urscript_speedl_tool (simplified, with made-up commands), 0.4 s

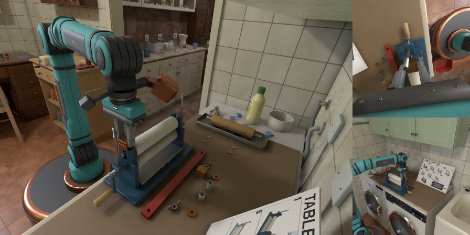R -119 314 417, 0 100 0, -82 0 58, 31. Base. Camera 510, 3 49 87, 100 -7 0

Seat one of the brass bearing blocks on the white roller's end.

speedl(in_tool([0.003, 0.001, 0.021, 0.00, 0.00, 0.00]), a=5)
rq_move(254)
set_base([0.000, 0.000, 0.000])
